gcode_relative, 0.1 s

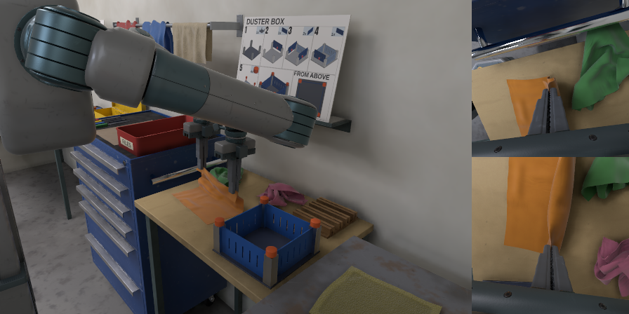R 544 -9 929, -5 -1 -100, 100 3 -5, 2. L 540 193 944, -4 -1 -100, 100 2 -5, 2. Base. Camera -32 -847 1428, 54 77 -36, 82 -57 1

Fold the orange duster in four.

T1 G91 G1 X-6.6 Y-0.6 Z-1.6 A-0.1 B2.6 C0.0 S0.0
T2 G91 G1 X-7.5 Y-0.4 Z-2.0 A-0.2 B2.6 C0.0 S0.0
